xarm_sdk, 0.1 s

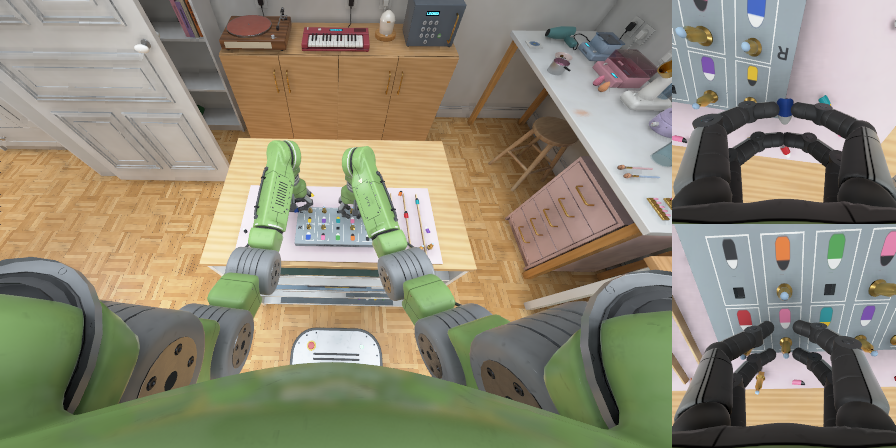R 554 -51 60, 2 0 -100, 1 100 0, 20, tips 18 -18 147, 18 18 147, -18 18 147, -18 -18 146. L 567 153 66, 2 1 -100, -16 99 1, 11, tips 18 14 131, 18 -13 131, -18 -6 129, -18 6 129. Base. Camera 100 2 788, 48 1 -88, 2 -100 0
right.set_servo_cartesian([554.3, -51.0, 60.1, -179.7, 0.9, 179.4])
right.set_gripper_position(135)
right.move_thumb(18.4, -18.2, 146.7)
right.move_index(18.4, 17.9, 146.8)
right.move_middle(-18.4, 17.8, 146.6)
right.move_ring(-18.4, -18.0, 146.5)
left.set_servo_cartesian([567.0, 153.1, 66.3, 179.6, 1.0, -170.5])
left.set_gripper_position(74)
left.move_thumb(18.4, 14.2, 130.9)
left.move_index(18.4, -12.8, 131.0)
left.move_middle(-18.4, -6.0, 129.2)
left.move_ring(-18.4, 5.9, 129.3)
base.move(0.0, 0.0, 0.0)

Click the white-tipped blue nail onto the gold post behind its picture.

right.set_servo_cartesian([583.9, -67.3, 88.9, -179.7, 0.8, 174.8])
right.set_gripper_position(134)
right.move_thumb(18.4, -17.7, 146.1)
right.move_index(18.4, 18.3, 146.9)
right.move_middle(-18.4, 18.4, 146.8)
right.move_ring(-18.4, -17.8, 146.5)
left.set_servo_cartesian([539.6, 126.1, 68.5, 180.1, 0.2, -177.4])
left.set_gripper_position(0)
left.move_thumb(18.4, 8.1, 127.5)
left.move_index(18.4, -4.3, 127.0)
left.move_middle(-18.4, -0.5, 126.0)
left.move_ring(-18.4, 0.4, 126.2)
base.move(0.0, 0.2, 0.0)
